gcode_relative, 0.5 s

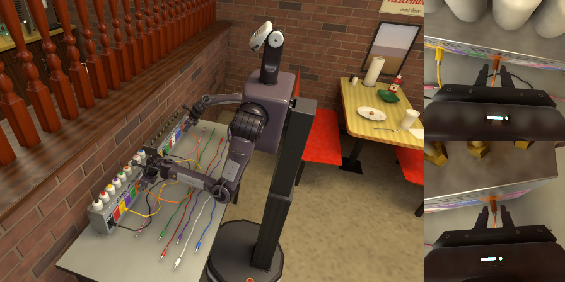R 581 -364 854, 45 -3 -89, -6 -100 0, 27. L 566 221 859, 43 5 -90, 12 -99 0, 27. Base. Camera -48 1010 1878, 24 -76 -60, -94 -34 5

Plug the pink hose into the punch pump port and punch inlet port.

T1 G91 G1 X-28.4 Y-15.2 Z28.5 A-0.6 B-6.0 C-17.9 S27.1
T2 G91 G1 X-31.1 Y29.8 Z29.1 A0.0 B-0.1 C19.9 S26.9
